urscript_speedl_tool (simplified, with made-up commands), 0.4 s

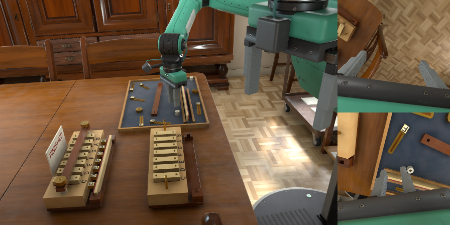R -8 483 967, -1 100 0, -49 0 87, 28. L 144 188 362, 0 100 1, 48 0 -87, 110. Base. Camera 576, -3 48 88, 100 6 0

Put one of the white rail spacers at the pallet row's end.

right: speedl(in_tool([-0.064, 0.079, 0.035, 0.00, 0.01, 0.69]), a=5)
right: rq_move(191)
left: speedl(in_tool([0.000, -0.001, 0.000, 0.00, 0.00, 0.00]), a=5)
left: rq_move(0)
set_base([0.000, 0.000, 0.000])
